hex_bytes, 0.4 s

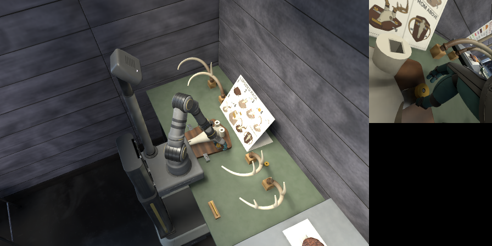R 99 1418 888, 0 100 0, 85 0 -53, 49, tips 13 5 104, 20 66 105, 6 67 106. Base. Camera 1460, -7 79 61, 100 9 0

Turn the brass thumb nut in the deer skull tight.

87E81C8068008008009E2801848802800800800800800800800800800
